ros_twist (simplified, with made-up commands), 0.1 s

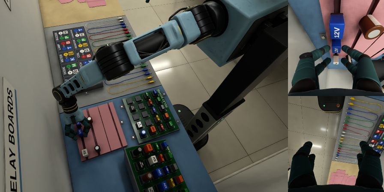R 461 84 1183, 0 0 -100, 0 100 0, 112, tips 19 -66 131, 19 66 131, -19 66 131, -19 -66 131. L 133 690 856, -49 10 -87, -21 -98 0, 27, tips 19 21 131, 19 -21 131, -19 -21 131, -19 21 131. Base. Camera -223 670 1684, 39 -36 -85, -55 -83 10

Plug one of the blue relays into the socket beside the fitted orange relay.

right_twist: {linear: {x: 0.000, y: 0.000, z: 0.000}, angular: {x: 0.00, y: 0.00, z: 0.00}}
right_gripper: {position: 0.112}
right_thumb: {thumb_x: 0.000, thumb_y: 0.000, thumb_z: 0.000}
right_index: {index_x: 0.000, index_y: 0.000, index_z: 0.000}
right_middle: {middle_x: 0.000, middle_y: 0.000, middle_z: 0.000}
right_ring: {ring_x: 0.000, ring_y: 0.000, ring_z: 0.000}
left_twist: {linear: {x: 0.000, y: 0.000, z: 0.000}, angular: {x: 0.00, y: 0.00, z: 0.00}}
left_gripper: {position: 0.025}
left_thumb: {thumb_x: 0.000, thumb_y: -0.025, thumb_z: -0.005}
left_index: {index_x: 0.000, index_y: 0.016, index_z: 0.001}
left_middle: {middle_x: 0.000, middle_y: 0.027, middle_z: 0.000}
left_ring: {ring_x: 0.000, ring_y: -0.022, ring_z: 0.000}
cmd_vel: {linear: {x: 0.000, y: 0.000}, angular: {z: 0.00}}
